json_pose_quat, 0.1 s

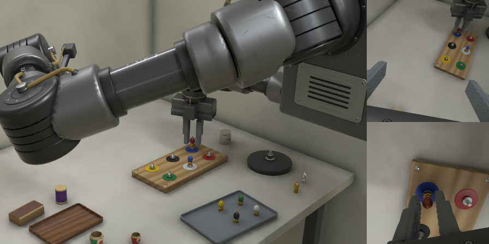R 580 -150 48, 0 1 -100, -93 -38 0, 21. L 590 198 242, 28 -74 -61, -96 -26 -11, 110. Base. Camera -351 988 771, 59 -69 -42, -75 -66 3
{"right": {"position": [0.580, -0.150, 0.048], "rotation": [0.002, -0.830, 0.558, 0.004], "gripper": 0.021}, "left": {"position": [0.590, 0.198, 0.242], "rotation": [0.226, 0.699, -0.563, 0.380], "gripper": 0.110}, "base": [0.000, 0.000, 0.000]}

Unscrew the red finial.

{"right": {"rotation": [-0.001, -0.660, 0.751, 0.001]}}
